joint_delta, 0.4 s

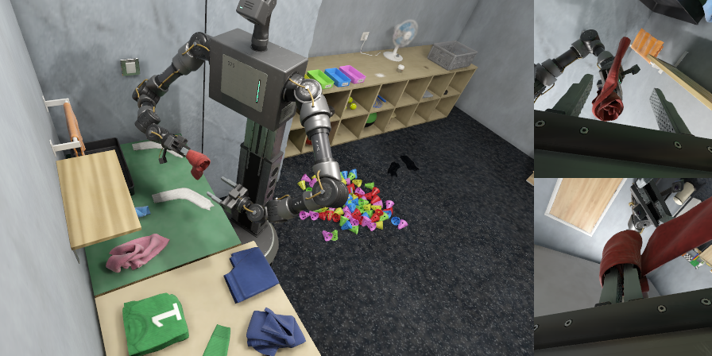R joints 26 38 -50 115 -32 17 173, 390 -11 1151, 0 100 0, -64 0 -77, 5. L joints 55 47 -118 101 23 37 -117, 379 98 1051, 0 -100 0, 97 -1 -25, 79. Torso joints 938. Base. Camera 1138 690 2058, -65 -32 -69, -56 81 15

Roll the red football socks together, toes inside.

R500500500500500500501495 L479507539501468503690500 B500500500
